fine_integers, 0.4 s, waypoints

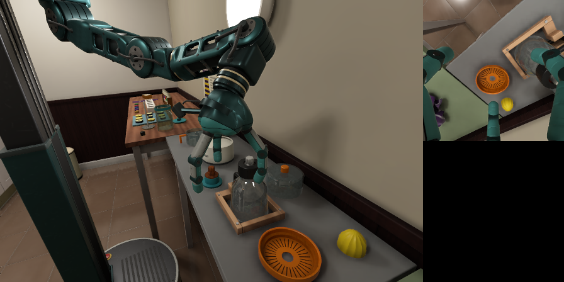R 300 -521 198, -2 3 -100, 97 24 -1, 114, tips 0 -68 153, 56 32 153, -56 32 153. Base. Camera 123 -829 413, 41 83 -38, 89 -46 -6
29977,-52075,19805,-19173,-24506,-133,11450,0,-6764,15289,5586,3225,15289,-5587,3226,15288,0,0,0

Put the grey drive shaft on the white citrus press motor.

35872,-49574,19942,-15628,-26729,-22,8635,0,-5618,15289,4081,2333,15286,-4081,2333,15285,-1,0,0
